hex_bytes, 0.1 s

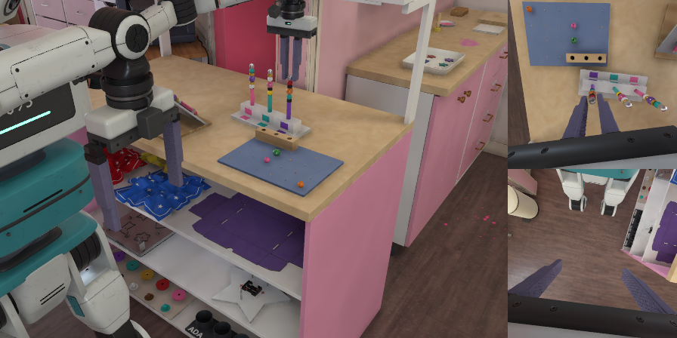R -174 430 614, 0 100 0, 55 0 84, 128. L 97 484 1293, 0 100 1, -88 0 48, 21. Base. Camera 665, -1 52 85, 100 1 0

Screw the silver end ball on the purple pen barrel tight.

8008008008008008000007FC80780480C80E590D68800800800
